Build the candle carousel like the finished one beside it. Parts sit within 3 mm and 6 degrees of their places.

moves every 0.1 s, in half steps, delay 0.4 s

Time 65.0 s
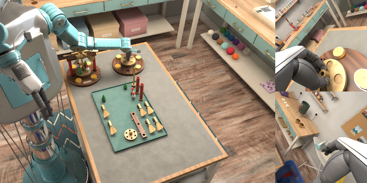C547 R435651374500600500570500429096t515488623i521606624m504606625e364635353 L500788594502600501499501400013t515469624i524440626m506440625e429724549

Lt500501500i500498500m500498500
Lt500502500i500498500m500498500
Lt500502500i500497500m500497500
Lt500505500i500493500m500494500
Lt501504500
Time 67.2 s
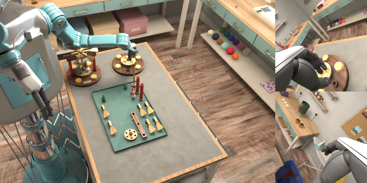C547 R435651374500600500570500429096t515488623i521606624m504606625e364635353 L506761561501600501457501410015t516467623i523437625m506436624e423724552

L509492450498514500500
L506506470
L502510486
L500504496500500500500
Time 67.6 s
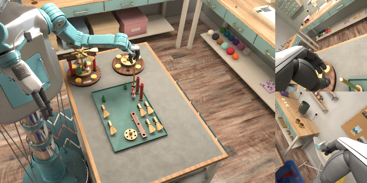C547 R435651374500600500570500429096t515488623i521606624m504606625e364635353 L508754547500600500440500420021t515471624i524434625m506435625e427723551

hold
hold
L500520500e496498504
L500542500
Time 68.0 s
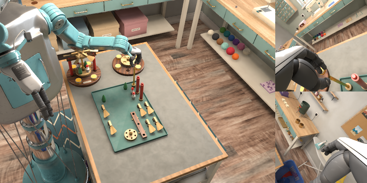C547 R435651374500600500570500429096t515488623i521606624m504606625e364635353 L509755541500600500437500423021t515471624i524434625m506435625e428724550

L500560500
L500570500
L500568500
L500562498t500499500i500502500m500502500
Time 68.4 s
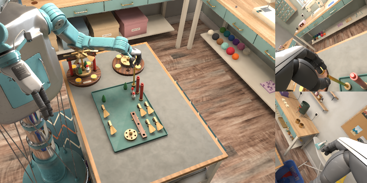C547 R435651374500600500570500429096t515488623i521606624m504606625e364635353 L509760541500600500436500423021t515471624i524434625m506435625e427724550

L500544500t500497500i500505500m500504500
L500530500
L500514500t500497501
L500506500t500499500
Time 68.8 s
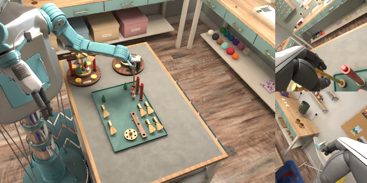C547 R435651374500600500570500429096t515488623i521606624m504606625e364635353 L509772541500600500437500423021t515471624i524435625m506435625e424727547

Lt500495499i500503499m500503499
Lt500499500i500501500m500501500
Lt500496499i500502499m500502499
Lt499498501i500503501m500503501
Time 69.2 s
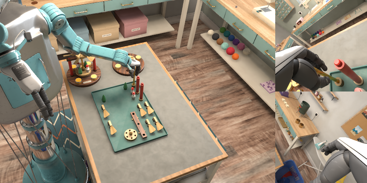C547 R435651374500600500570500429096t515488623i521606624m504606625e364635353 L509776541500600500436500423014t516468624i524439625m506439625e424727546

Lt500497501m500504501
Lt500498501i500503501
Lt500495500i500506500m500505500
Lt500494500i500506500m500506500
Lt500496499i499502499m500502499
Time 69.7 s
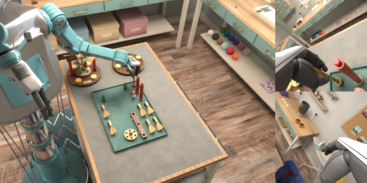C547 R435651374500600500570500429096t515488623i521606624m504606625e364635353 L509777541500600500436500423006t515464625i524443626m506443626e424727546

Lt501492497i499503498m500503498
Lt501491496m500503497
Lt501489497i499506498m499506498
hold
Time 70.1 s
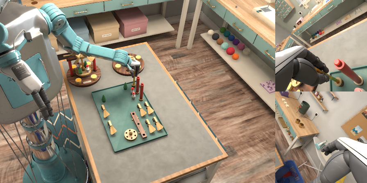C547 R435651374500600500570500429096t515488623i521606624m504606625e364635353 L509776541500600500436500423002t515463625i524446626m507445626e424727546

L500490500
L500476500
L500462504e504490516
L498452508
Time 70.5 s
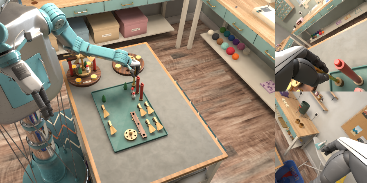C547 R435651374500600500570500429096t515488623i521606624m504606625e364635353 L509776541500600500436500423000t516460625i524446626m506446626e424727546

L494448528
L491446560
L485450586
L481456598
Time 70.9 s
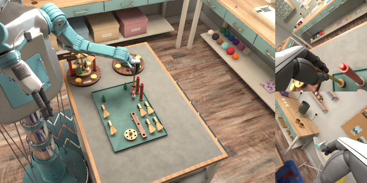C547 R435651374500600500570500429096t515488623i521606624m504606625e364635353 L509770541500600500436500423000t516460625i524447626m506446626e424726548

L481462602
L483466602e470466540
L483468602e472466538
L481470602e476468532
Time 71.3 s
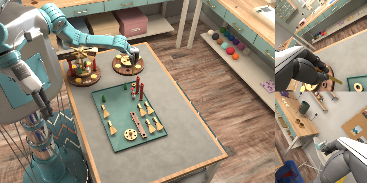C547 R435651374500600500570500429096t515488623i521606624m504606625e364635353 L506759557500600500436500423000t516460625i524447626m506446626e420721556

L481476598
L485484588
L489498566
L492512540
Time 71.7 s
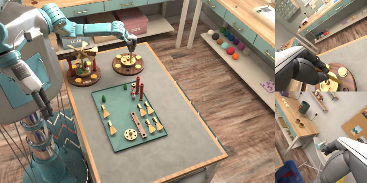C547 R435651374500600500570500429096t515488623i521606624m504606625e364635353 L503752578500600500436500423000t516460625i524447626m506446626e414714564

L494514520
L498508508
hold
hold
